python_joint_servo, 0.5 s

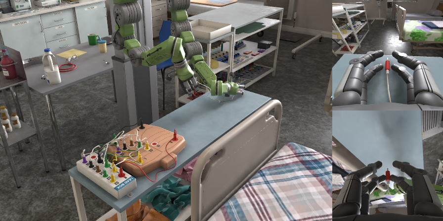R joints 10 -24 84 60 140 149 -37, 491 -190 168, 15 31 -94, -90 43 0, 23, tips 18 -19 147, 18 19 146, -18 12 145, -18 -11 144. L joints -24 10 36 27 -12 -136 -104, 497 246 29, -2 94 -34, 100 2 0, 18, tips 18 17 146, 18 -17 146, -18 -18 146, -18 17 146. Torso joints 725. Base. Camera 1399 -1324 855, -61 64 -48, 74 68 -3
right.servo_j([0.183, -0.418, 1.465, 1.044, 2.448, 2.595, -0.638])
right.gripper.move(0.023)
right.move_thumb(0.018, -0.019, 0.147)
right.move_index(0.018, 0.019, 0.146)
right.move_middle(-0.018, 0.012, 0.145)
right.move_ring(-0.018, -0.011, 0.144)
left.servo_j([-0.420, 0.183, 0.628, 0.471, -0.209, -2.369, -1.816])
left.gripper.move(0.018)
left.move_thumb(0.018, 0.017, 0.146)
left.move_index(0.018, -0.017, 0.146)
left.move_middle(-0.018, -0.018, 0.146)
left.move_ring(-0.018, 0.017, 0.146)
torso.move(0.725)
base.move(0.000, 0.000, 0.000)

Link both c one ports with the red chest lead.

right.servo_j([0.183, -0.416, 1.464, 1.043, 2.448, 2.595, -0.638])
right.gripper.move(0.022)
right.move_middle(-0.021, -0.003, 0.138)
right.move_ring(-0.018, 0.003, 0.138)
left.servo_j([-0.418, 0.189, 0.620, 0.468, -0.212, -2.353, -1.820])
left.gripper.move(0.017)
left.move_thumb(0.018, 0.017, 0.147)
left.move_middle(-0.018, -0.017, 0.147)
left.move_ring(-0.018, 0.019, 0.147)
